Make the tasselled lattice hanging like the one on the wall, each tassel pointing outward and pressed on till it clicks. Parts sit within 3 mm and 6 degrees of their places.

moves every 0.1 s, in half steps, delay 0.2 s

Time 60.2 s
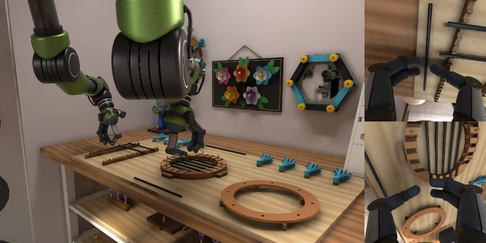C510 R504558440522595523567468567017t500482629i512516630m488516631e489500354 L426572532498600502573503431016t500517629i512484631m488484631e411495459

R501500441
R501502466
R500506484
R499510493
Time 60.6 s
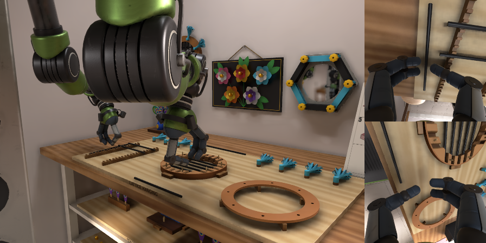C510 R504558424522595523567468567017t500482629i512516630m488516631e486499339 L426572532498600502573503431016t500517629i512484631m488484631e411495459

hold
hold
hold
hold
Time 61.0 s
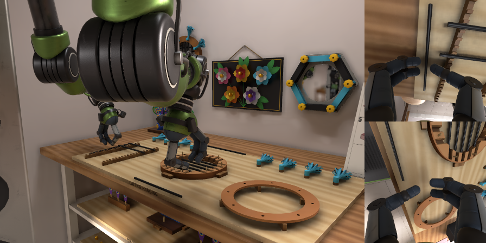C510 R504559422522595522567469567017t500482629i512516630m488516631e485498337 L426572532498600502573503431016t500517629i512484631m488484631e411495459

L497506494501496503500
L495516493502494504500
L494522490502492504500
R499500497 L495520493502494504500
L497516494
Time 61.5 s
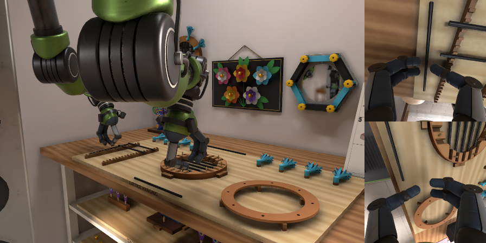C510 R504560422522595522567469567017t500482629i512516630m488516631e485498337 L426573532497600502574504432016t500517629i512484631m488484631e411495458

L499512497503498502500
hold
L499502497502500501500
Lt500501501
